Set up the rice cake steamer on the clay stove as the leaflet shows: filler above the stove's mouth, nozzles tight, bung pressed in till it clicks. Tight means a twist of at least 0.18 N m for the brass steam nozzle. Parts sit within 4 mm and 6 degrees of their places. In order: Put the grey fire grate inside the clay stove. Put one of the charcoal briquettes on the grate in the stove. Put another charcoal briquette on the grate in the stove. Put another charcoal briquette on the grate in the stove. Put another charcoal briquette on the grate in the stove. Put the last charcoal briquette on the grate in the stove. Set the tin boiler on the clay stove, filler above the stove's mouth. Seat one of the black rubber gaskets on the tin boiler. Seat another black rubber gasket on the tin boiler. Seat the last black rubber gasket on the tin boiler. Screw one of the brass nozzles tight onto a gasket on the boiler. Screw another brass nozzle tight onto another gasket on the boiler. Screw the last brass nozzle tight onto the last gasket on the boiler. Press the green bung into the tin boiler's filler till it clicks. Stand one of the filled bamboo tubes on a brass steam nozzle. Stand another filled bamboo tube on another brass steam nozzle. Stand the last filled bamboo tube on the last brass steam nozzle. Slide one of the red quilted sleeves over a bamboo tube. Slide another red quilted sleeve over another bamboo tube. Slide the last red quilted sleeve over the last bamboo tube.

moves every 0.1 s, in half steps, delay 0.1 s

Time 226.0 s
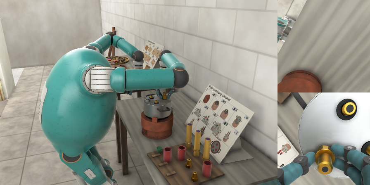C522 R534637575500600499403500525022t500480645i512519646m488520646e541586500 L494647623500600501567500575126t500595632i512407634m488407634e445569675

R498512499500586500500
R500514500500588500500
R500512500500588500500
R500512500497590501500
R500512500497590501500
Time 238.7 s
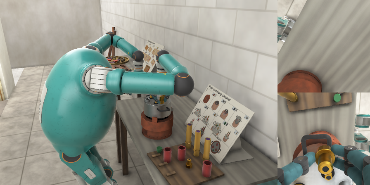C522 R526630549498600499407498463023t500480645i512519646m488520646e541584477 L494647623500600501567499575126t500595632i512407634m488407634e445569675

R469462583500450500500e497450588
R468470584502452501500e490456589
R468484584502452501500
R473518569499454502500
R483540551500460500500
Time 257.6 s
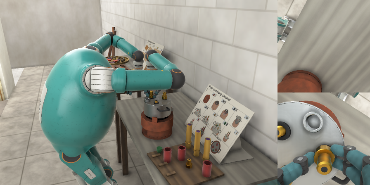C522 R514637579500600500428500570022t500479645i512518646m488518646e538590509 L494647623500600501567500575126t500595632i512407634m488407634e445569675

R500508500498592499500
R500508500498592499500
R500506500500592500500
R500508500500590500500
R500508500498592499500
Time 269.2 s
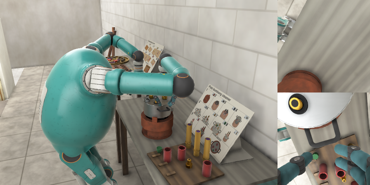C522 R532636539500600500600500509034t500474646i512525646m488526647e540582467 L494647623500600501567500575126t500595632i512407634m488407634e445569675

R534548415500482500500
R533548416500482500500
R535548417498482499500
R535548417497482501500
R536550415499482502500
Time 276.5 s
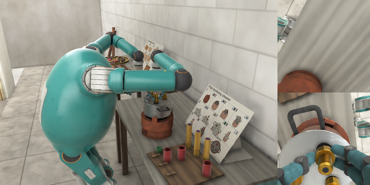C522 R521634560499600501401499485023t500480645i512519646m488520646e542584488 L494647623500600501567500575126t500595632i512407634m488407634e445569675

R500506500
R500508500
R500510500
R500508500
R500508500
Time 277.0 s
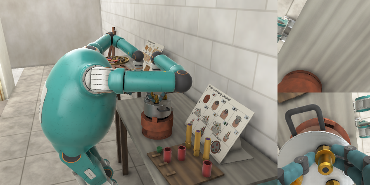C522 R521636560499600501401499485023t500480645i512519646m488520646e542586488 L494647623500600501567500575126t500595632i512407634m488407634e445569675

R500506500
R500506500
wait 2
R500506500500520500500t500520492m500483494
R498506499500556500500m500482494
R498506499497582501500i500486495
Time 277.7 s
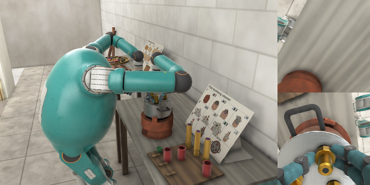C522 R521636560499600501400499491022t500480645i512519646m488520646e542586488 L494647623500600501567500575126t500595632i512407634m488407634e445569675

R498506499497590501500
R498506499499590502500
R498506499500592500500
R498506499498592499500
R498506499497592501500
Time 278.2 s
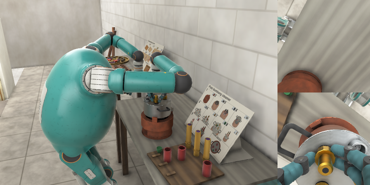C522 R520636560499600501423499564022t500480645i512519646m488520646e542587488 L494647623500600501567500575126t500595632i512407634m488407634e445569675

R500506500499592502500
R500508500500592500500
R500508500500592500500
R499506502499592502500
R500506500499590502500
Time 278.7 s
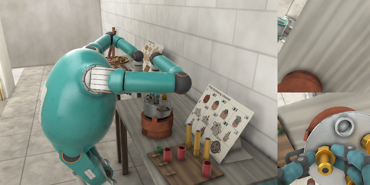C522 R520636560500600501497499600022t500480645i512519646m488520646e542588488 L494647623500600501567499575126t500595632i512407634m488407634e445569675

R500508500499590502500
R499508502499592502500
R499506502499592502500
R500506500499592502500
R500508500497592501500
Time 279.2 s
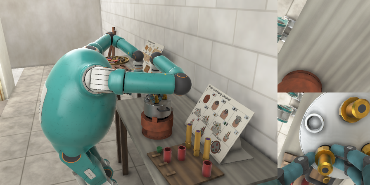C522 R520636560499600501572500570022t500480645i512519646m488520646e542589489 L494647623500600501567499575126t500595632i512407634m488407634e445569675

R500508500497590501500
R502506501498590499500
R502506501500592500500
R502508501499592502500
R502508501499592502500
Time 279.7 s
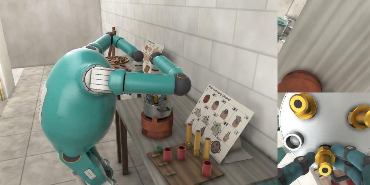C522 R520637561500600501600500493022t500480645i512519646m488520646e542590489 L494647623500600501567500575126t500595632i512407634m488407634e445569675

R502508501497592501500
R502506501499592502500
R503506499499572502500
R501506498500536500500
hold
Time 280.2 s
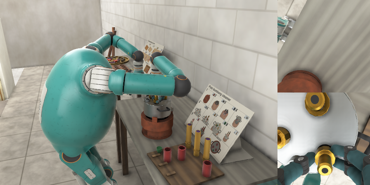C522 R520637561499600501566501425022t500480645i512519646m488520646e541592489 L494647623500600501567500575126t500595632i512407634m488407634e445569675

hold
Rt500516494i500490497m500486495
R500504500t500505498i500497499m500495499
Rt500499500i500501500m500501500
R500502500499492502500t500498500i500502500m500502500
R501500498500452500500t500497500i500503500m500503500
R501498498500408500500t500496500i500503500m500504500
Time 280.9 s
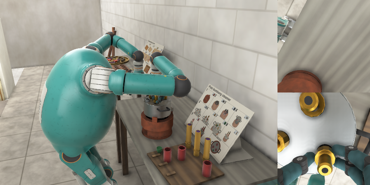C522 R520637561499600501564501423026t500478645i512521646m488522646e541592489 L494647623500600501567500575126t500595632i512407634m488407634e445569675

R499498497501386498500m500503500
R499500497501382498500t500498500i500502500m500501500
R499500497500382500500t500498500i500502500m500501500
R500500500500384500500
R502500501500382500500
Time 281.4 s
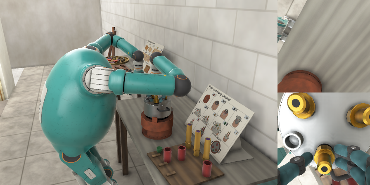C522 R520636560499600500599501511034t500474645i512524646m488525646e541591489 L494647623500600501567499575126t500595632i512407634m488407634e445569675

R500500500500382500500
R501500498500382500500e501490498
R501500498500382500500
R502500501499382502500i500501500
R499502502501382503500
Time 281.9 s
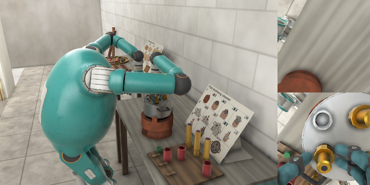C522 R520636560500600500536500593036t500473645i512525646m488526646e542589489 L494647623500600501567499575126t500595632i512407634m488407634e445569675

R500500500502382501500
R502500501502382501500
R502500501500382500500
R499502502500382500500
R499500502500382500500
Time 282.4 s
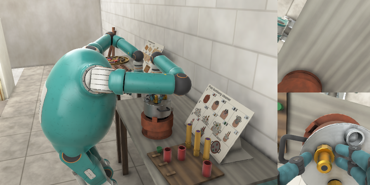C522 R520636560499600500434500575036t500473645i512526646m488526646e542589489 L494647623500600501567499575126t500595632i512407634m488407634e445569675

R501500503500382500500
R502500501502382501500
R500500500502382501500
R500500500500382500500e500492500
R499500502500382500500
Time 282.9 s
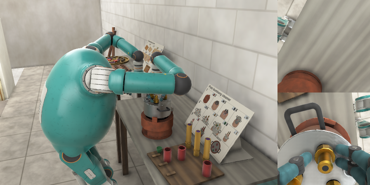C522 R521636561499600500403499475036t500473645i512526646m488526646e542589489 L494647623500600501567500575126t500595632i512407634m488407634e445569675

R499500502500382500500
R497502501502382501500t500504500i500497500m500496500
R500500500502380501500i500496500
R500500500500390500500t500504500m500496500
R500500500500432500500t500504500i500496500m500496500
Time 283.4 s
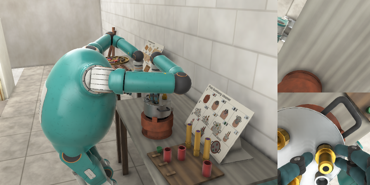C522 R520636561499600500478500402031t500476645i512524646m488523646e542588490 L494647623500600501567500575126t500595632i512407634m488407634e445569675

R500500500500474500500t500504500i500496500m500496500
Rt500504500m500501500
Rt500503499i500498499m500498499
Rt500511496i500493498m500491497
Rt500515494i500489496m500487496
R500502500500506500500t500514495
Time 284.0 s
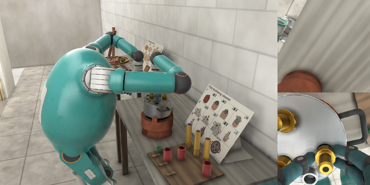C522 R520636561499600499509500400025t500480645i512521646m488521646e542588490 L494647623500600501567500575126t500595632i512407634m488407634e445569675

R500504500500538500500t500514495i500489497
R502506501500570500500
R500508500500588500500t500515494i500489497m500487496
R501508498498592499500t500516493i500487496m500486495
R501508498498592499500t500519492i500485495m500483495
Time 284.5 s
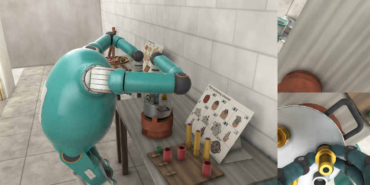C522 R520637561500600500466500406023t500481645i512520646m488520646e541589490 L494647623500600501567499575126t500595632i512407634m488407634e445569675

R501506498500592500500
R501506498500592500500
R501508498500592500500
R498508499500592500500
R498508499500592500500
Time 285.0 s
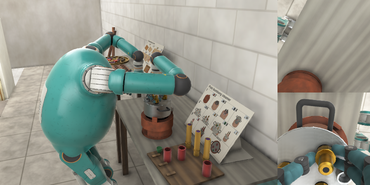C522 R521637561500600500407500463022t500481645i512520646m488520646e541590489 L494647623500600501567500575126t500595632i512407634m488407634e445569675

R498508499497592501500
R498508499497592501500
R498506499500592500500
R498506499500592500500
R498508499500592500500
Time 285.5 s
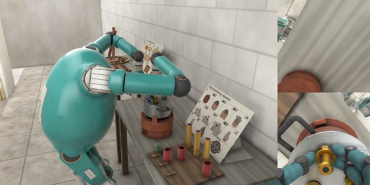C522 R521637560499600499411500545022t500481645i512520646m488520646e541592489 L494647623500600501567500575126t500595632i512407634m488407634e445569675

R498508499498592499500
R498508499498592499500
R497508501498592499500
R498508499500592500500
R500508500500592500500
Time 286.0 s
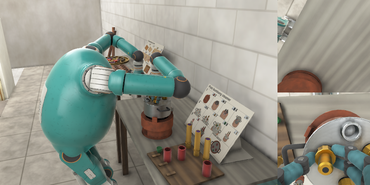C522 R520637560500600499475501597022t500481645i512520646m488519646e541593489 L494647623500600501567499575126t500595632i512407634m488407634e445569675

R500508500497592501500
R499508502497592501500
R499508502500592500500
R500508500500592500500
R500508500500592500500
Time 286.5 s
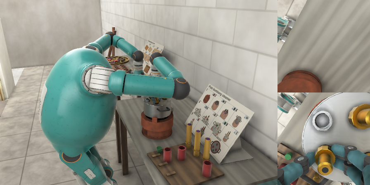C522 R520637560500600500555501583022t500481645i512519645m488519646e541595490 L494647623500600501567499575126t500595632i512407634m488407634e445569675

R500508500497592501500
R500508500497592501500
R500508500500592500500
R500508500500592500500
R502508501500592500500
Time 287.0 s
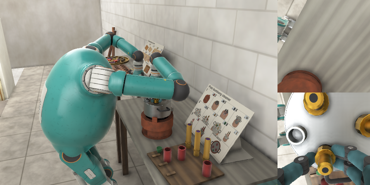C522 R520637560500600500599500514022t500481645i512519645m488519646e540597490 L494647623500600501567500575126t500595632i512407634m488407634e445569675

R502508501499594502500
R500508500499592502500
R501508498498592499500
R501508498498576499500
R501508498500540500500
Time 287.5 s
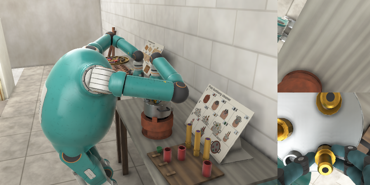C522 R520637561500600500576500435022t500481645i512519645m488519646e540599491 L494647623500600501567500575126t500595632i512407634m488407634e445569675

hold
hold
R501506498t500516494i500489497m500487496e503496499
R501504498t500506498i500496499m500495499e503486497
Rt500499500i500501500m500501500e504482495
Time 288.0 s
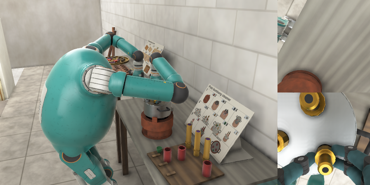C522 R520637561500600500564500423022t500481645i512519646m488519646e540599491 L494647623500600501567500575126t500595632i512407634m488407634e445569675

R498502499499492502500t500498500i500502500m500502500e505474493
R498500499499452502500t500497500i500503500m500503500e508440491
R500496500500408500500t500497500i500504500m500504500e508436491
R501496498500386500500
R499500497499382502500t500498500i500501500m500503500
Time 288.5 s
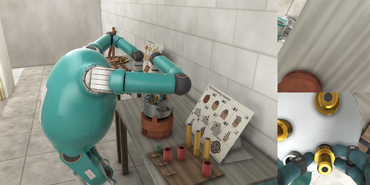C522 R520637561500600500586500449030t500476645i512523646m488523646e542588489 L495647623500600501567499575126t500595632i512407634m488407634e445569675

R501500498501382503500t500498500i500501500
R501500498501384503500t500498500
R500500500502384501500
R500500500500382500500i500501501
R500502500500382500500e500494500
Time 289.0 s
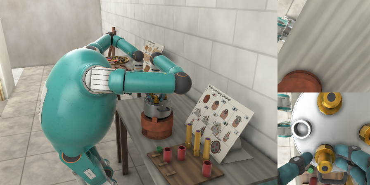C522 R520637560499600500585501552035t500474645i512525646m488526647e542588489 L494647623500600501567499575126t500595632i512407634m488407634e445569675

R500500500502382501500
R501500498502382501500
R503502499500382500500
R502500501500382500500
R501500503500382500500
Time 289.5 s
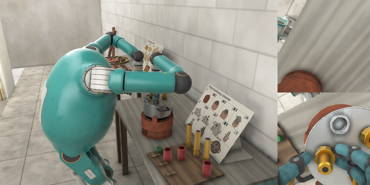C522 R520637560499600500493500600036t500473645i512526647m488526647e542587489 L494647623500600501567500575126t500595632i512407634m488407634e445569675

R500500500502382501500
R500500500501382503500
R500500500500382500500
R501500503500382500500e501492503
R499500502500382500500
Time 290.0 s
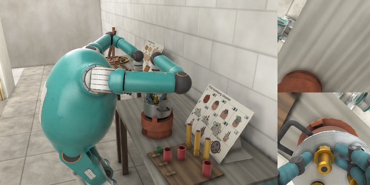C522 R520637560499600500408499539036t500473645i512526647m488526647e542588489 L494647623500600501567499575126t500595632i512407634m488407634e445569675

R500500500502384501500
R500500500502382501500
R500500500500382500500
R499500502500382500500
R499500502502382501500t500504500i500495500m500496500
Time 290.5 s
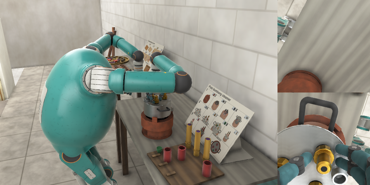C522 R520637560499600499423499436036t500473645i512526647m488526647e542587489 L494647623500600501567499575126t500595632i512407634m488407634e445569675

R500500500502382501500m500495500
R498500499500390500500t500504500i500494500
R498502499500430500500t500504500i500494500m500495500
R500502500t500499500i500494500m500495500
Ri500499499m500495500
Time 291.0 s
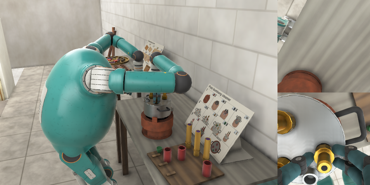C522 R520637561499600499507499400027t500477645i512521647m488521646e542587489 L494647623500600501567499575126t500595632i512407634m488407634e445569675

Rt500501500i500498499m500499500
R499500502500500500500t500510497i500492497m500494498
Rt500518494i500486495m500489495
Rt500516495
Rt500514495m500489496
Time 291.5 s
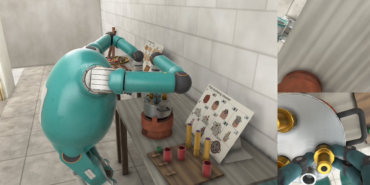C522 R520637561499600499508499400023t500479645i512519646m488518646e542587489 L494647623500600501567500575126t500595632i512407634m488407634e445569675

R500502500500520500500
R500504500500556500500
R500506500500582500500
R500510500500590500500t500516494i500485495m500487496
R500508500498592499500t500519493i500483494m500485495
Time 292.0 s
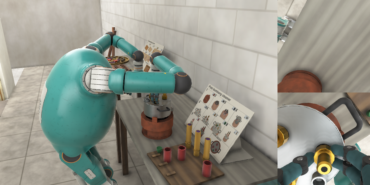C522 R520637561499600500466500406022t500479645i512518646m488518646e542588489 L494647623500600501567499575126t500595632i512407634m488407634e445569675

R500508500498592499500t500520492i500482494m500484494
R500508500498592499500
R501508498499590502500
R501508498499590502500
R501508498498592499500
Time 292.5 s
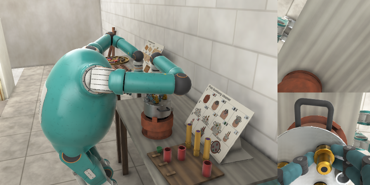C522 R520637561499600500407499463022t500479645i512518646m488517646e542589489 L494647623500600501567500575126t500595632i512407634m488407634e445569675

R501506498498592499500
R501506498497592501500
R501508498497592501500
R501508498498592499500
R499508497500592500500
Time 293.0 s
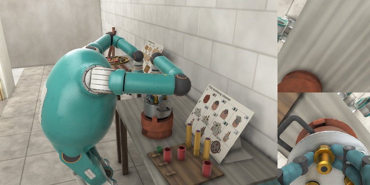C522 R520637561499600499411500545022t500479645i512518646m488517646e542590490 L494647623500600501567500575126t500595632i512407634m488407634e445569675

R499508497500592500500
R499508497499590502500
R501508498497592501500
R501506498497592501500
R501508498498592499500
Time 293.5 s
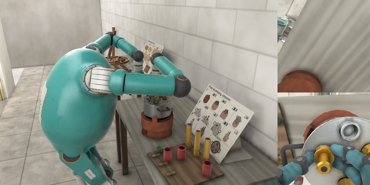C522 R520637560499600500475500597022t500479645i512518646m488517646e541592489 L494647623500600501567499575126t500595632i512407634m488407634e445569675

R499508497498592499500
R499508497499592502500
R500508500499590502500
R500508500498590499500
R498508499498592499500
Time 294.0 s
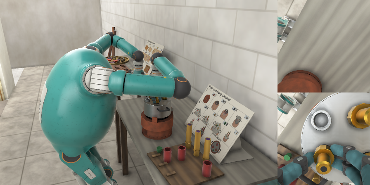C522 R520637560499600500555501583022t500479645i512518646m488517646e541593489 L494647623500600501567499575126t500595632i512407634m488407634e445569675

R500508500500592500500m500486495
R500508500499592502500
R500506500497592501500
R500508500497592501500
R500508500497592501500
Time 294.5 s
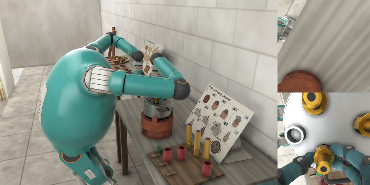C522 R520637560499600500599501514022t500479645i512518646m488517646e541595489 L494647623500600501567499575126t500595632i512407634m488407634e445569675

R500506500498592499500
R500508500498592499500
R501508498499592502500
R503508499499588502500
R503508499500558500500
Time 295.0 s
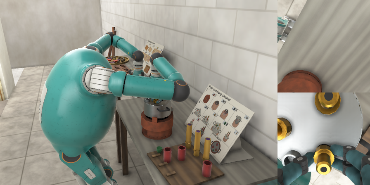C522 R520637560499600501576501435022t500479645i512518646m488517646e541597490 L494647623500600501567499575126t500595632i512407634m488407634e445569675

R501508498498524499500
hold
hold
R503506499t500517494i500486495m500489497e502494496
R503504499t500506498i500494498m500496499e502486494
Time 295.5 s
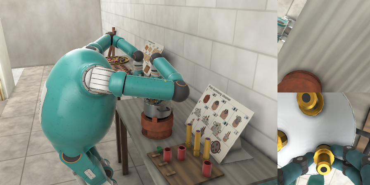C522 R520637560500600500563501423022t500479645i512518646m488517646e540598490 L494647623500600501567499575126t500595632i512407634m488407634e445569675

Rt500499500i500501500m500501500e502482494
R501502498500492500500t500498500i500502500m500502500e505474493
R500500500500450500500t500497500i500503500m500503500e505460493
R500496500500406500500t500497500i500504500m500504500
R501494498500386500500t500497500
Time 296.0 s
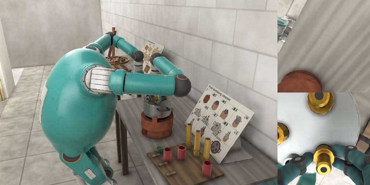C522 R520637560500600500580500441029t500475645i512521647m488520646e542591489 L494647623500600501567499575126t500595632i512407634m488407634e445569675

R499502497499384502500i500504500m500503500
R500500500500382500500m500503500
R500500500502382501500m500503500
R500500500502382501500e502492496
R501500498500382500500i500501500
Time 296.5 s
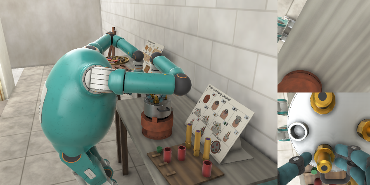C522 R520637560499600500590501544035t500473645i512525647m488525646e542589489 L494647623500600501567500575126t500595632i512407634m488407634e445569675

R501500498500382500500
R500500500500382500500
R502500501500382500500
R502500501502382501500
R502502501502382501500
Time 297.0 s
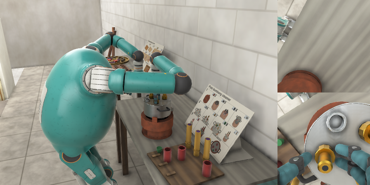C522 R520637560500600500502500600036t500473645i512526647m488526646e542588489 L494647623500600501567499575126t500595632i512407634m488407634e445569675

R500502500500382500500
R500500500500382500500
R502500501500382500500
R502500501500382500500e501492498
R500500500500382500500
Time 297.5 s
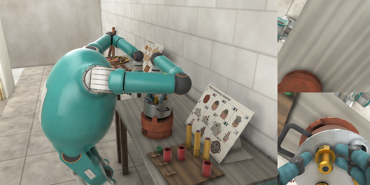C522 R521637560499600500412500548036t500473645i512526647m488526646e542588488 L494647623500600501567499575126t500595632i512407634m488407634e445569675

R499500502502382501500
R499502502502382501500t500504500i500496500m500497500
R500500500502382501500i500495500m500496500
R500500500500390500500t500504500i500495500
R500500500500430500500t500504500i500495500m500496500
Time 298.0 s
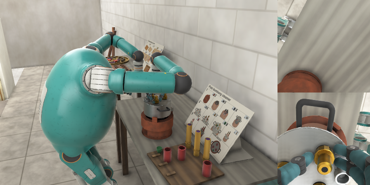C522 R521637560499600500417499444030t500476645i512522647m488523646e542588488 L494647623500600501567500575126t500595632i512407634m488407634e445569675

Rt500504500i500495500m500496500
Rt500499500i500495500m500496500
Rt500501500i500499500m500500501
Rt500509497i500494498m500495498
Rt500518493i500489495m500489496
R500502500500506500500t500525489i500482493m500483493
R500504500500536500500t500526488i500481492m500481493
